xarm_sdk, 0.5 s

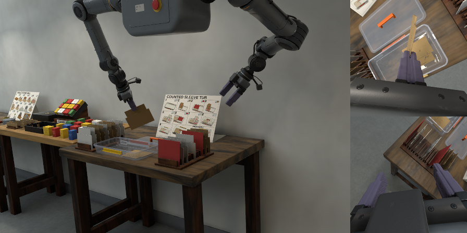R 389 71 1141, -39 56 -74, 53 79 32, 94. L 249 601 1072, 47 7 -88, -51 -79 -34, 0. Base. Camera -917 -1040 1398, 65 73 -19, 74 -67 -6
right.set_servo_cartesian([389.2, 71.4, 1141.4, 156.5, -36.7, 160.7])
right.set_gripper_position(850)
left.set_servo_cartesian([248.6, 601.1, 1072.1, -159.0, -19.8, -40.1])
left.set_gripper_position(4)
base.move(0.0, 0.0, 0.0)

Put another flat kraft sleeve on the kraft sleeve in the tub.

right.set_servo_cartesian([389.4, 71.1, 1141.4, 156.5, -36.7, 160.7])
left.set_servo_cartesian([229.3, 618.9, 971.2, -139.5, -0.9, -80.9])
base.move(-0.1, 0.0, 0.0)
